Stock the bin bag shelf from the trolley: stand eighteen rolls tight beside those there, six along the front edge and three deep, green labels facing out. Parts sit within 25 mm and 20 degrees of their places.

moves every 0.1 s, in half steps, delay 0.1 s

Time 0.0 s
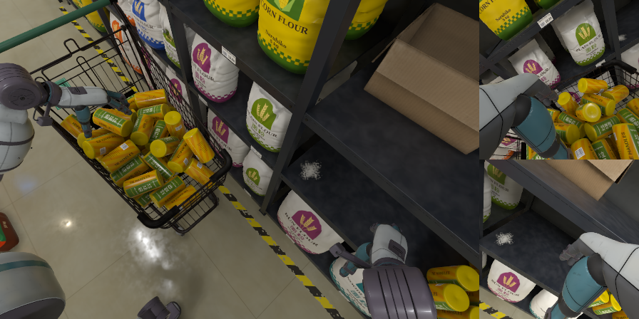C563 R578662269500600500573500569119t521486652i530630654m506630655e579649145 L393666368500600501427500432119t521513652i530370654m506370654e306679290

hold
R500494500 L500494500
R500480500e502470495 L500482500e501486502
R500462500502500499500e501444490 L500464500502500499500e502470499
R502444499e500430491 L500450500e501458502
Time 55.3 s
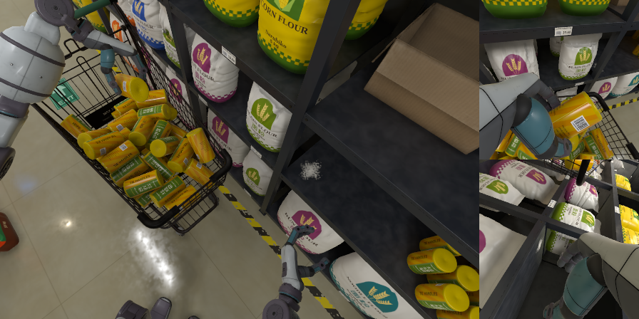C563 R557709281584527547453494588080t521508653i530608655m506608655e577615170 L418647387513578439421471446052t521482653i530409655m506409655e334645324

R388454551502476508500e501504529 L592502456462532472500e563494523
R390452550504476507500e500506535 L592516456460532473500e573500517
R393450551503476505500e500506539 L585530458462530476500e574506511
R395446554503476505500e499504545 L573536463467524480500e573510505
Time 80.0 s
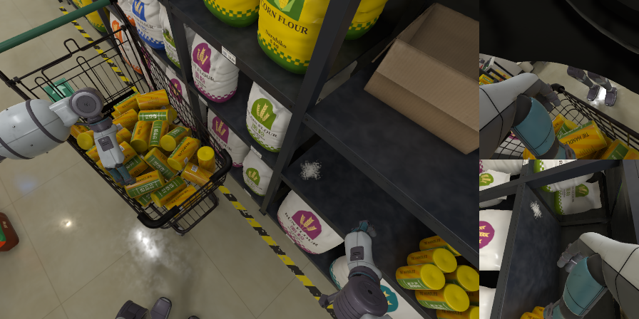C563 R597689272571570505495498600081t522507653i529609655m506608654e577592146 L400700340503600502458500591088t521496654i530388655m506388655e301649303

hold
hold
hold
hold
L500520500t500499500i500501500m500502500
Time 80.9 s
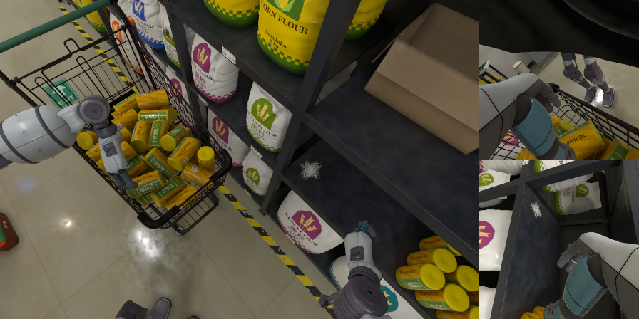C563 R597689272571570505495498600081t522507653i529609655m506608654e577592146 L399708339504600500460501592077t521492654i530394655m506394655e303652301

L499546503t500492500i500505500m500505500
L498546501t500498500i500503500m500504500
L500548500500502500500t500498500
L500548500t500497500i500505500
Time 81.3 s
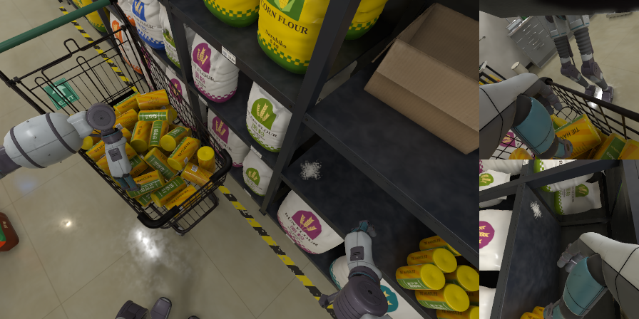C563 R597689272571570505495498600081t522507653i529609655m506608654e577592146 L399717340504600500461502592062t521483654i530401655m506400655e304654300

L500546500t500500499i500501500
L502540499t500499500
L502534499
L502520499
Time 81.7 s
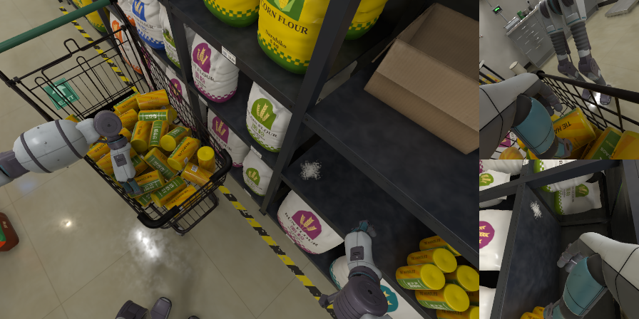C563 R597689272571570505495498600081t522507653i529609655m506608654e577592146 L399726340504600499462502593059t521482653i530403655m506402655e307658299

hold
hold
L498500501
hold
hold
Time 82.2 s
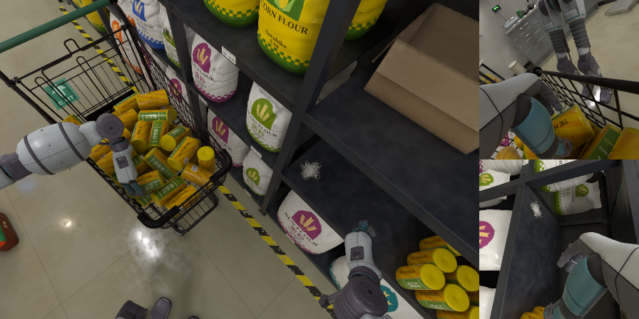C563 R597689272571570505495498600081t522507653i529609655m506608654e577592146 L400729340504600500462502593059t522482654i530402655m506402655e307658299

L500502500t500503500i500497500m500497500
L500506500t500507500i500493500m500493500
L500508500t500510500i500490500m500490500
L499510503t500510500i500491500m500491500
L499510503
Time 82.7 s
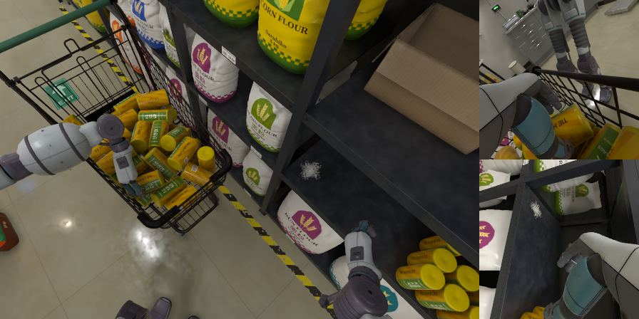C563 R597689272571570505495498600081t522507653i529609655m506608654e577592146 L399730340504600500462502593075t521489654i530394655m506394655e308659298

L500512500
L500512500
L500512500
L500510500
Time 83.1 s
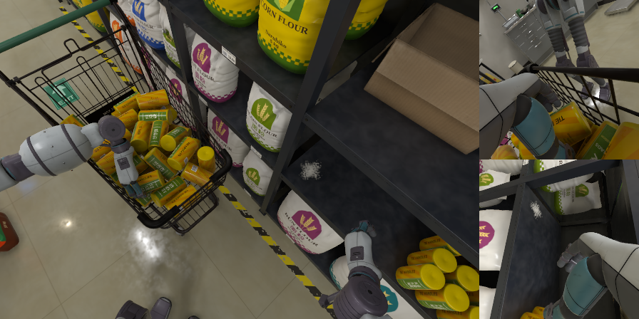C563 R597689272571570505495498600081t522507653i529609655m506608654e577592146 L399732340504600500462502593083t521494654i530391655m506390655e308660298

L500512500
L500512500
L500512500
L500512500
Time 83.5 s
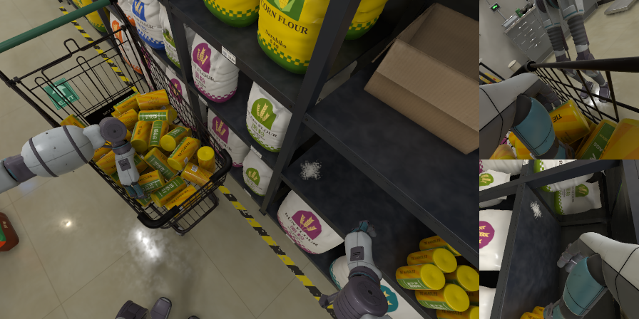C563 R597689272571570505495498600081t522507653i529609655m506608654e577592146 L399735340504600500462502593082t521493654i530391655m506390655e309660298

L500512500
L500512500t500501499
L498510501
hold
